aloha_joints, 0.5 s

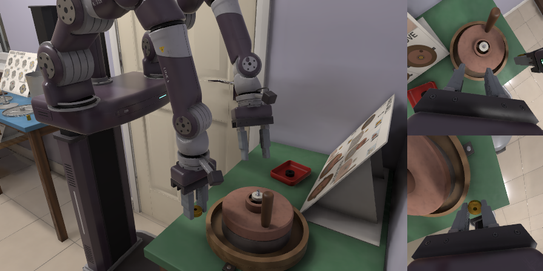R joints 0 42 20 102 -1 16 -160, 431 -193 89, 0 -1 -100, -32 -95 0, 29. L joints -21 49 -6 107 58 14 96, 515 -31 179, 28 -32 -91, -76 -65 -1, 46. Torso joints 759. Base. Camera 717 -644 515, -46 79 -41, 87 49 -1
[-0.362, 0.856, -0.108, 1.873, 1.011, 0.239, 1.677, 0.49, 0.006, 0.728, 0.357, 1.781, -0.024, 0.272, -2.795, 0.31, 0.759, 0.000, 0.000, 0.000]

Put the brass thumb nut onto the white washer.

[-0.141, 0.567, 0.145, 2.082, 1.453, 0.256, 1.032, 0.49, -0.134, 0.829, 0.177, 1.487, 0.001, 0.649, -2.881, 0.20, 0.759, 0.000, 0.000, 0.000]
